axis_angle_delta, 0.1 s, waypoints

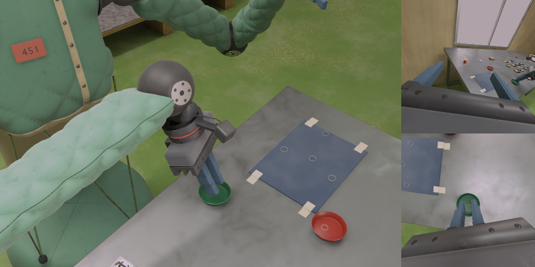R 637 62 859, 34 18 -92, 47 -88 0, 15. L 538 520 1023, 93 -35 -11, -36 -93 -2, 110. Camera 1034 -293 1501, -55 46 -70, 64 77 -1

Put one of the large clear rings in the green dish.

right position: 0.0 0.2 -1.7; gripper: 1.4
left position: 0.0 0.0 0.0; rotation: 0.71 -0.68 0.18 0.1
